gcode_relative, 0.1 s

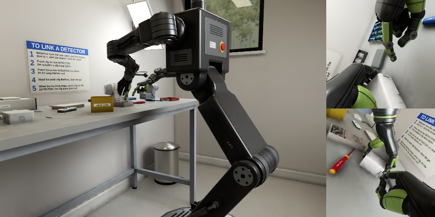R 608 -216 886, 10 22 -97, 41 88 24, 0, tips 33 77 95, 29 110 121, 6 40 64, -10 37 59, -22 38 55. L 619 -72 888, 11 21 -97, -90 43 -1, 75, tips 15 -3 124, 21 -93 126, 4 -93 125, -13 -93 122, -28 -97 106. Base. Camera -521 903 988, 64 -76 -12, -77 -64 -1

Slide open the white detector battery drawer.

T1 G91 G1 X0.4 Y0.1 Z-0.6
T2 G91 G1 X0.0 Y0.0 Z0.0 A0.0 B0.0 C0.0 S59.7
